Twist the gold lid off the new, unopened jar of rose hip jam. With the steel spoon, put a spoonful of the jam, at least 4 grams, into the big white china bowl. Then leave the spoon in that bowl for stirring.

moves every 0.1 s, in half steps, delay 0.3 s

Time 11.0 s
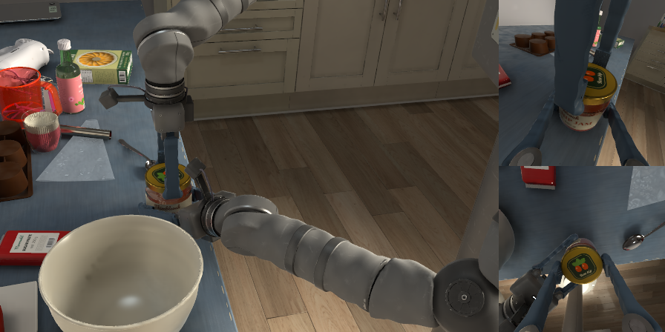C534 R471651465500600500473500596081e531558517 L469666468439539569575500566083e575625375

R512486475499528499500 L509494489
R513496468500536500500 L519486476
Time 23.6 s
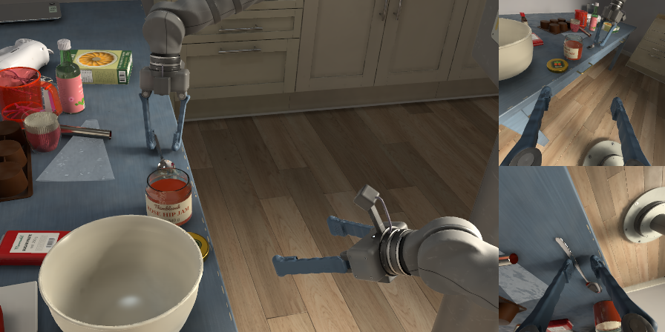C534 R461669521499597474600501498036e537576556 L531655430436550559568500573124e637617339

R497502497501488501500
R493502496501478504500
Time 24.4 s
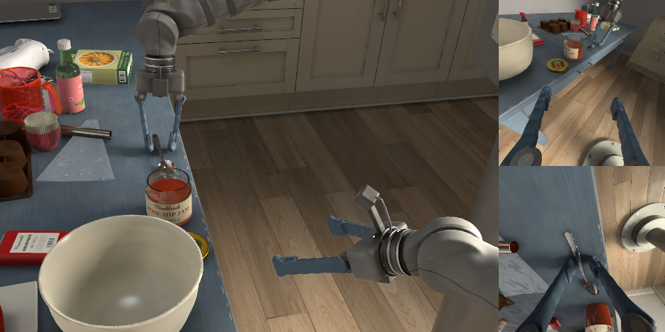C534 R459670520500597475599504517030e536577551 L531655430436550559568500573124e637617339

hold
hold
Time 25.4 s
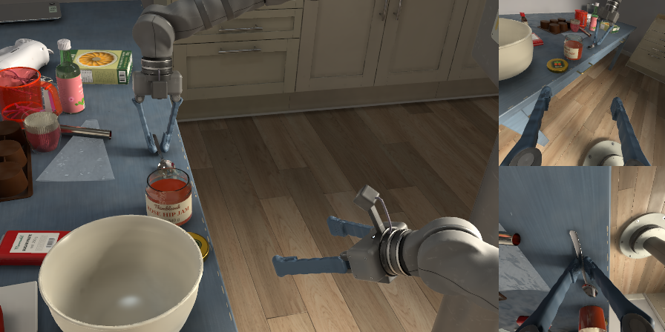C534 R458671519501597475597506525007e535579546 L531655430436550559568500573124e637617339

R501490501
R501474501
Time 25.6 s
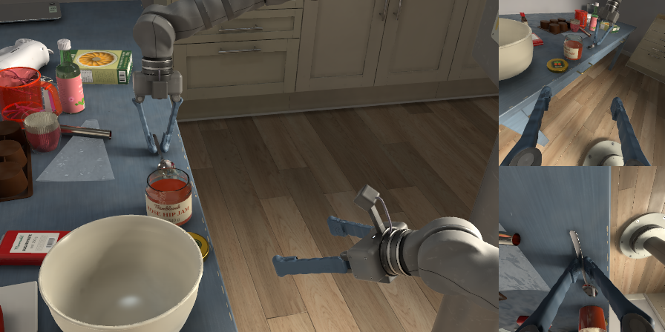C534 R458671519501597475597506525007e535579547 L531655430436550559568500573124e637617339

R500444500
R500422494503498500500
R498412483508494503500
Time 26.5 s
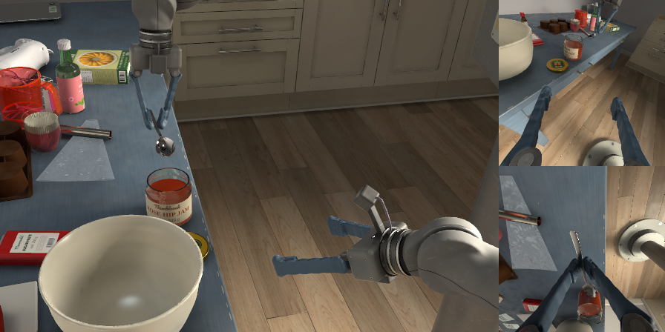C534 R457652515497598483595508531007e535565554 L531655430436550559568500573124e637617339

R489438436532474519500
R489438436532474519500
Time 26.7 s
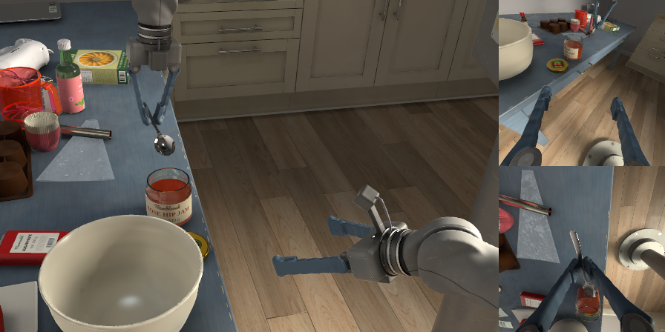C534 R457647510493599491592510539007e533559551 L531655430436550559568500573124e637617339

R490436435531476520500
R490442438528476520500
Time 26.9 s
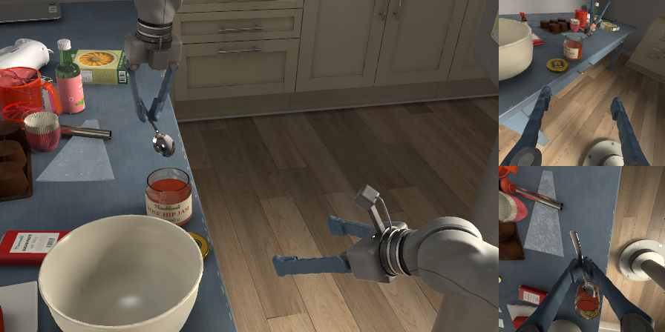C534 R456641504487599500588511546007e532554547 L531655430436550559568500573124e637617339

R493450440525476520500
R495466449518474522500
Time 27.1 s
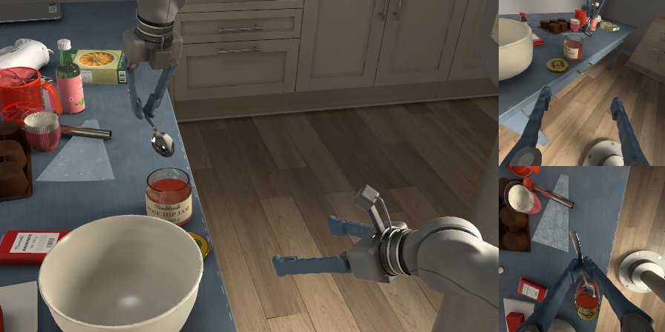C534 R455636499481598508583511554007e531549541 L531655430436550559568500573124e637617339

R500482456509474524500
R504496463502474526500
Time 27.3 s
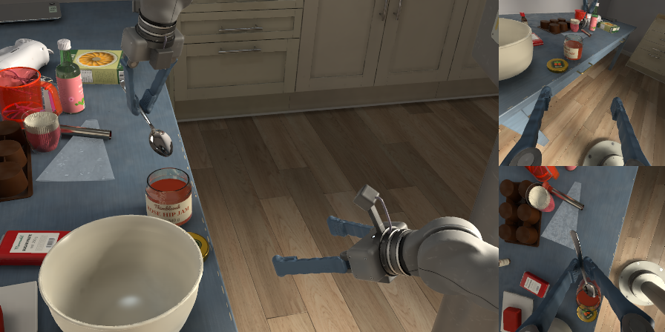C534 R454631493474595515578511561007e531545536 L531655430436550559568500573124e637617339

R505504465498474527500
R505506468497476525500
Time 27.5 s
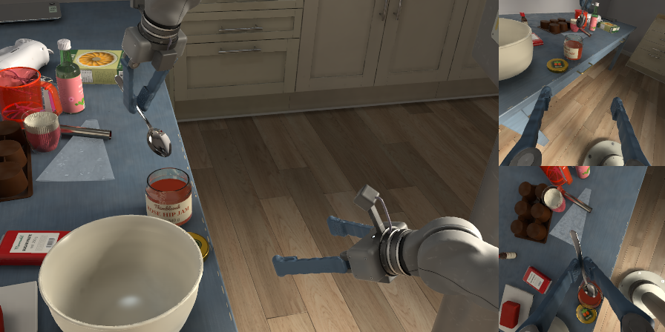C534 R453627488467592519573512568007e531541532 L531655430436550559568500573124e637617339

R506506469495476524500
R506504475495480518500
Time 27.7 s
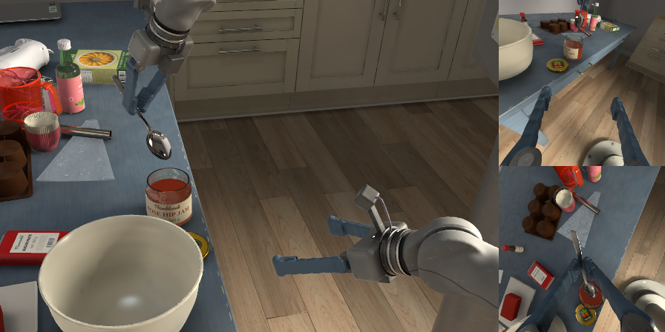C534 R453626485458589518566516573007e532540533 L531655430436550559568500573124e637617339

R505504482497486514500
R502502490498492507500
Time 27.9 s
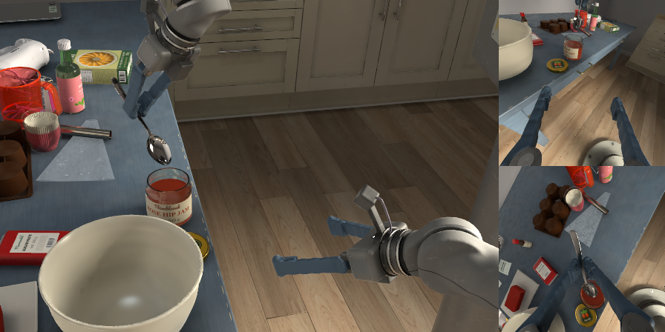C534 R454627482450586514559522578007e532539535 L531655430436550559568500573124e637617339

hold
hold
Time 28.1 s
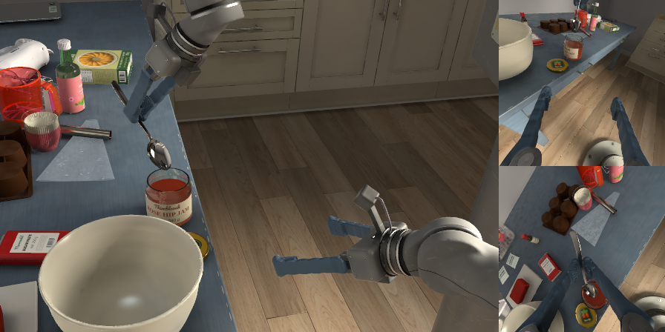C534 R454627479444582509552526581007e532539538 L531655430436550559568500573124e637617339

hold
R501506499503500503500
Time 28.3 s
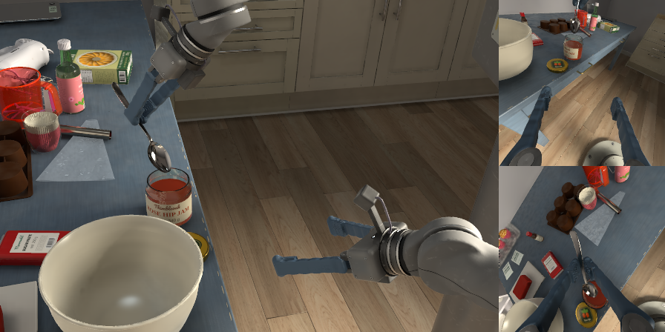C534 R455627478441581507549528583007e532539538 L531655430436550559568500573124e637617339

R504514496504500504500
R509526492508500509500
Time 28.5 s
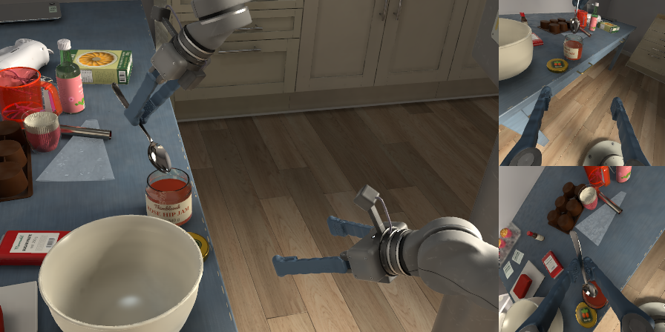C534 R455627478441580507548529583007e532539539 L531655430436550559568500573124e637617339

R512534489510500513500
R513538488510500513500
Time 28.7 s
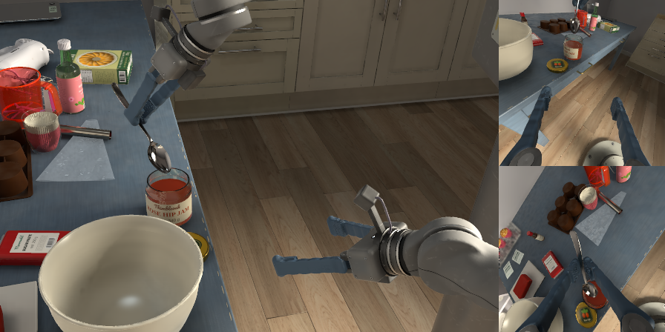C534 R455628478441580507548528583007e532539538 L531655430436550559568500573124e637617339

R513538490510500510500
R510534490
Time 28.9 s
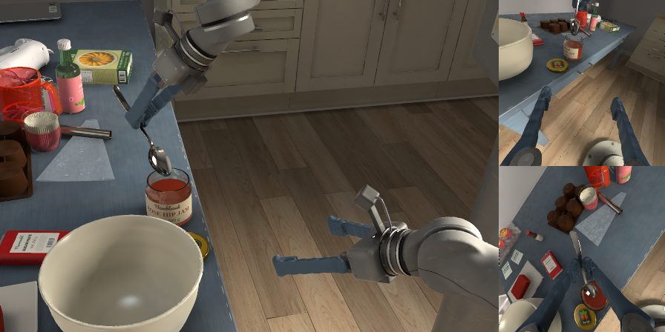C534 R455629478439579508547528584007e532540537 L531655430436550559568500573124e637617339

R512534492
R510530490499500499500
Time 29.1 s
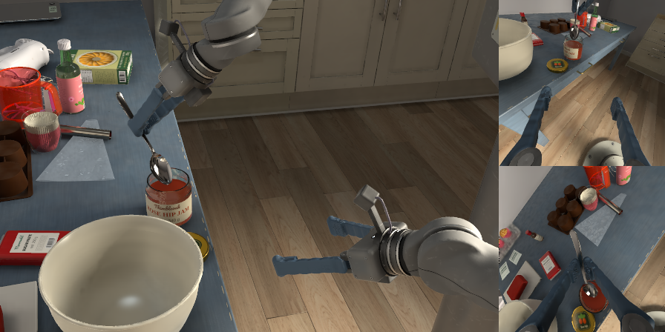C534 R456633477436576511546527585007e531542534 L531655430436550559568500573124e637617339

R510530493
R507528493497500497500
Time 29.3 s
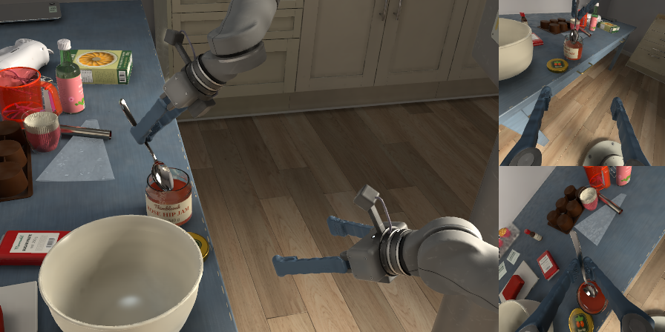C534 R457636476434574513546526585007e531543531 L531655430436550559568500573124e637617339

R507528493496500496500
R506526494494500494500
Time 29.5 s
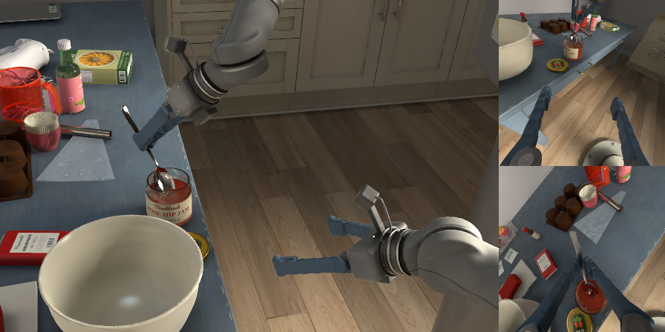C534 R458639475434574513546526585007e531545530 L531655430436550559568500573124e637617339

R504524496493500493500
R503522497494500494500
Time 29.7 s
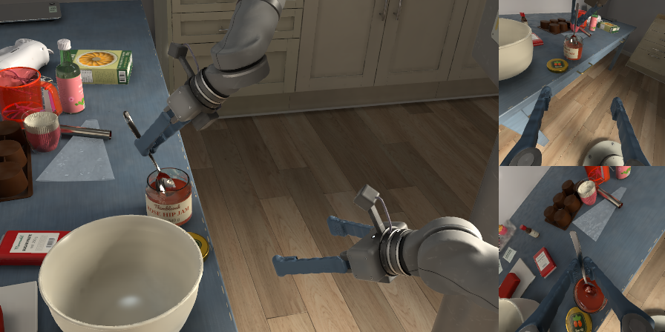C534 R459641475435575512546526585007e531546530 L531655430436550559568500573124e637617339

R503516497494500494500
R501508499
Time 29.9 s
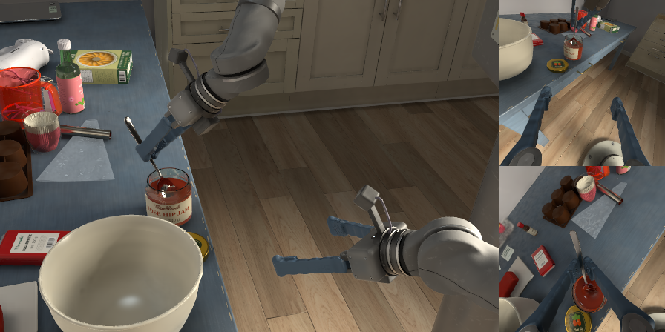C534 R460644474436576511547527584007e530549530 L531655430436550559568500573124e637617339

R499504501496500496500
R497500503494500494500
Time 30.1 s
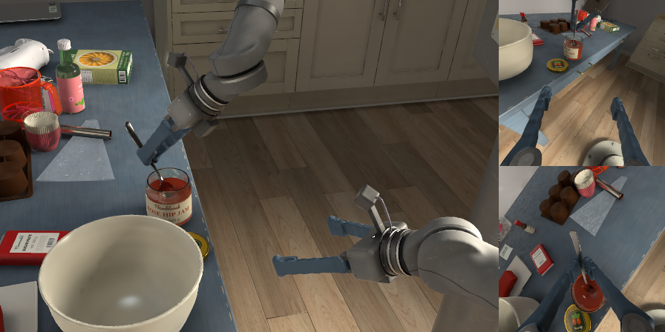C534 R460646474438578510547527584007e530550531 L531655430436550559568500573124e637617339

R496498504492500491500
R494496506489500488500
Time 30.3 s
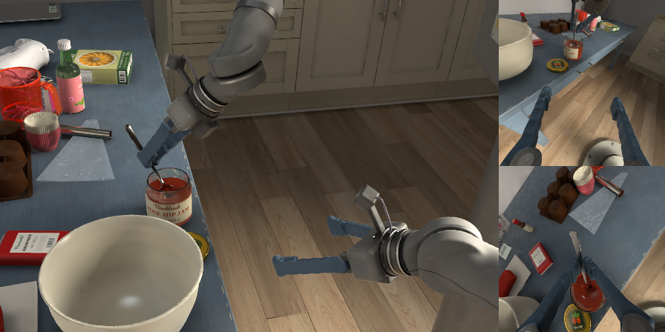C534 R460647473439578509547528584007e530550531 L531655430436550559568500573124e637617339

R493496507489500486500
R491496508489500486500
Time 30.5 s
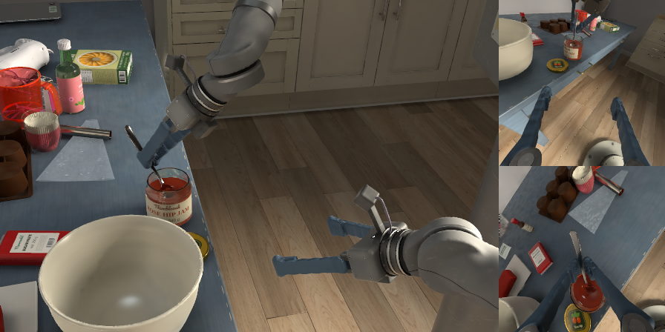C534 R460647474440579508548528583007e530551532 L531655430436550559568500573124e637617339

R491494508488500487500
R491494508486500486500
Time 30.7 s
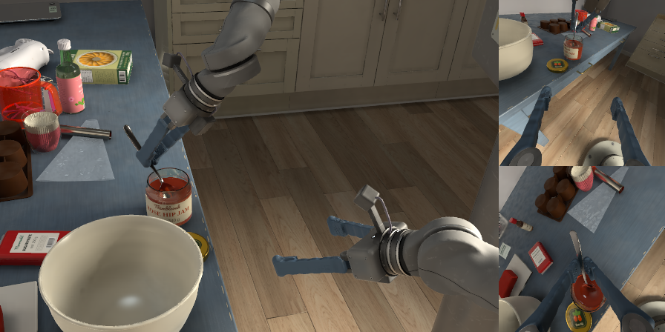C534 R459646474442581506549529582007e530551534 L531655430436550559568500573124e637617339

R491496508486500486500
R491498505485498484500
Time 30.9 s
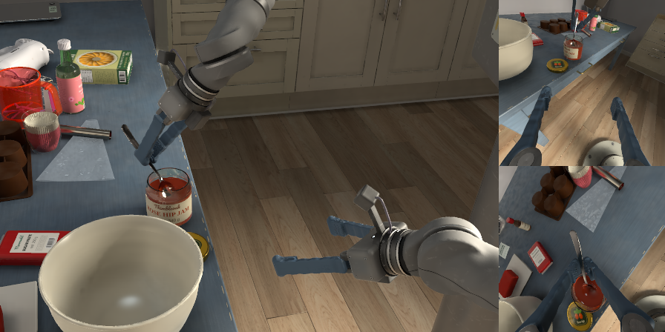C534 R459646475446584503550529581007e531551536 L531655430436550559568500573124e637617339

R491500505485500484500
R491502508483500483500
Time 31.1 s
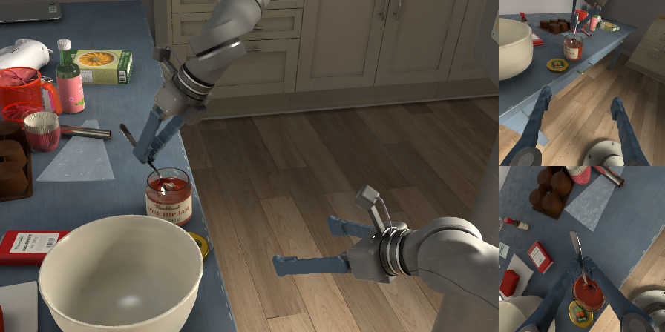C534 R458646476449586500551531580007e531552539 L531655430436550559568500573124e637617339

R491504508482500481500
R491506508481500480500
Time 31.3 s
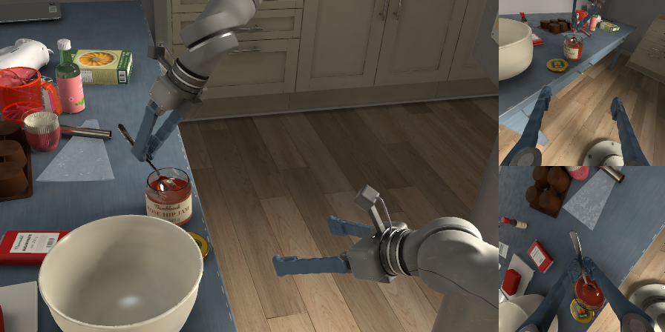C534 R457646476453588496553531579007e531553541 L531655430436550559568500573124e637617339

R491508505479500478500
R493510507478500477500
